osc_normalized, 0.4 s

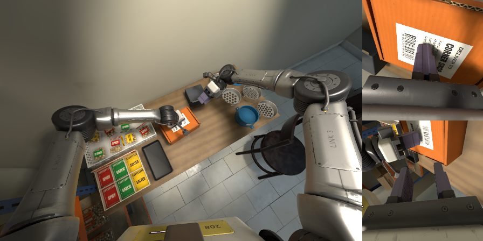R 555 -151 205, -36 67 -65, 32 -57 -76, 37. L 480 -15 102, 14 -31 -94, -41 84 -34, 0. Base. Head -5 69. Camera 216 -5 796, 36 -3 -93, -8 -100 0

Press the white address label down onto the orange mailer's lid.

[0.023, -0.046, 0.080, -0.018, -0.008, -0.009, -0.20, 0.002, 0.000, -0.005, 0.000, 0.000, 0.000, 1.00, 0.000, 0.000, 0.000, 0.000, 0.000]
